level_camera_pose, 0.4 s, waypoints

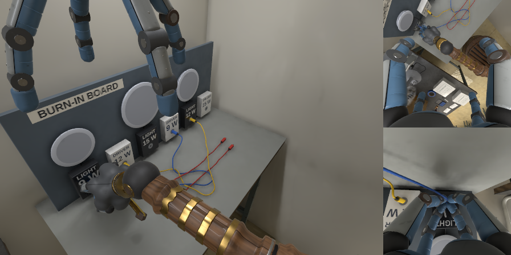R -279 557 405, -63 67 39, -77 -52 -35, 5, tips 0 -13 178, 14 1 178, 0 11 177, -14 -1 178. L -99 115 278, 0 100 0, 73 0 69, 195, tips 0 110 179, 110 0 179, 0 -110 179, -110 0 179. Camera 616, 1 60 80, 100 -2 0
R430639351437567539423448465005t500500500i500500500m500500500r500500500 L475529319500600500573500569195t500500500i500500500m500500500r500500500

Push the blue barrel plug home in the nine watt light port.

R428639353437567539423448464001t500507496i488499494m500492496r511501494 L475529320
